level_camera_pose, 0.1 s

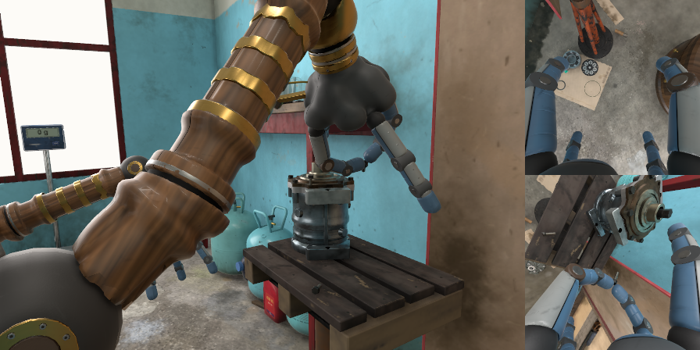R 163 71 540, 36 80 47, 85 -49 18, 3, tips 0 -11 163, 126 0 172, 0 12 163, -134 0 167. L -237 369 757, 29 91 -28, -3 -28 -96, 195, tips 0 110 179, 110 0 179, 0 -110 179, -110 0 179. Camera 820, 0 15 99, 100 3 0
R541518385536580547585451518003t500500500i500500500m500500500r500500500 L441592439529591472497472404195t500500500i500500500m500500500r500500500

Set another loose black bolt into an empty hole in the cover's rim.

R536511395537586534573450546000t500502498i496500502m500494496r506500504
